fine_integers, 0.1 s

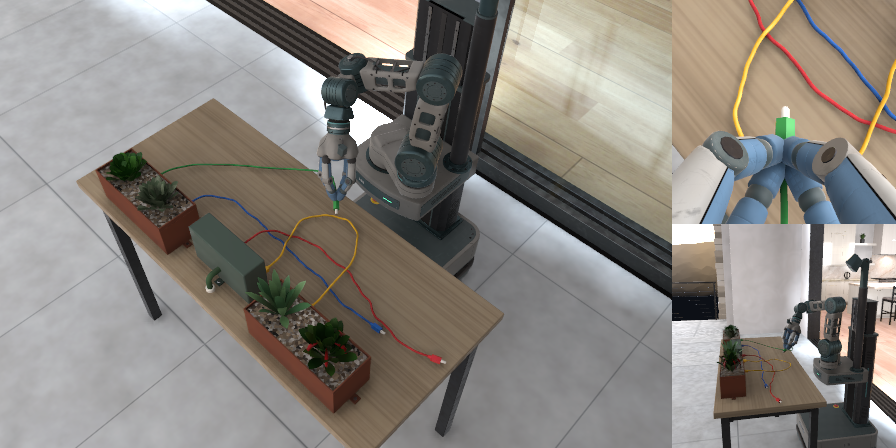R 386 94 115, 40 36 -84, 18 -93 -31, 5, tips 0 -10 160, 8 0 160, 0 14 159, -11 0 160. Camera 1175 915 1415, -43 -45 -78, -72 70 -1
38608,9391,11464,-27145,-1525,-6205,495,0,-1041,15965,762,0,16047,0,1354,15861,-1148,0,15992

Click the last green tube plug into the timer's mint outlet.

41127,6962,11951,-27634,552,-6690,0,0,274,15252,-1171,0,14921,0,-153,15051,681,0,14996
